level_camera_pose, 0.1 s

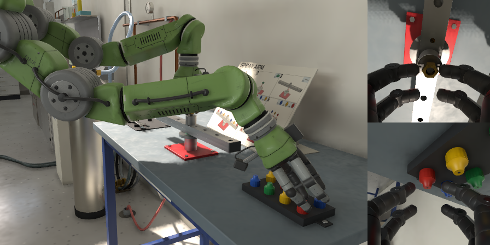R 247 274 566, 62 77 -18, 28 0 96, 35, tips 18 -25 146, 18 25 146, -18 26 147, -18 -26 147. L 15 209 993, 0 100 0, -81 0 -59, 23, tips 18 19 131, 18 -19 130, -18 -18 130, -18 19 131. Base. Camera 328, 0 23 97, 100 -1 0
R562569392562577482528500596035t500500500i500500500m500500500r500500500 L504552498500600500419500441023t500500500i500500500m500500500r500500500 B500500500

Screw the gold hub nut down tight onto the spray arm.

L503552498500600500430500428022t500501500r500499500
